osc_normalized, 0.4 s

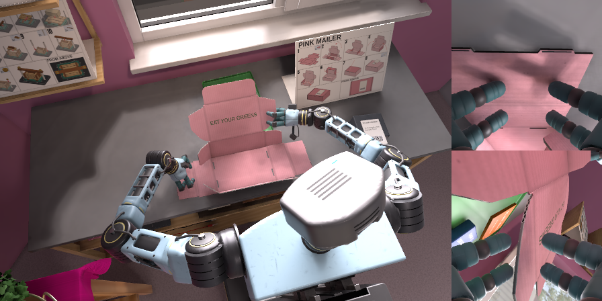R 585 -99 880, 42 87 -27, -54 47 70, 27, tips 19 -22 109, 19 22 109, -19 22 109, -19 -22 109. L 447 256 788, 0 -36 -93, 100 -2 0, 40, tips 19 28 112, 19 -28 112, -19 -28 113, -19 29 113. Base. Camera -7 205 1956, 41 -9 -91, -24 -97 -1

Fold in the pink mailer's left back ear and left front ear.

[0.008, 0.060, -0.007, -0.009, -0.029, 0.053, 0.76, 0.000, 0.053, 0.000, 0.000, -0.048, -0.001, 0.000, -0.053, 0.004, 0.000, 0.053, 0.001, 0.002, 0.002, -0.002, 0.000, 0.000, 0.000, 0.20, 0.000, 0.000, 0.006, 0.000, -0.006, 0.006, 0.000, 0.000, 0.000, 0.000, 0.000, 0.000, 0.000, 0.000, 0.000]
